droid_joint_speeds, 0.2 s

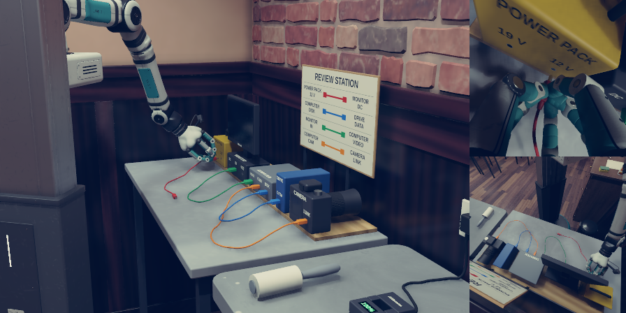R joints 9 85 68 83 -35 69, 716 -246 54, 34 -63 -70, -94 -26 -23, 3, tips 0 -9 142, 9 -4 142, 5 6 141, -4 12 144, -12 -9 144. Torso joints 872. Base. Camera -1182 -823 550, 94 24 -24, 25 -97 -1

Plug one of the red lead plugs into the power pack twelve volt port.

[0.04, 0.04, -0.05, -0.07, 0.04, -0.01, 1.00, 0.000, 0.000, 0.000, 0.000, 0.000, 0.000, 0.000, 0.000, 0.000, 0.000, 0.000, 0.000, 0.000, 0.000, 0.000, 0.000, 0.000, 0.000, 0.00]
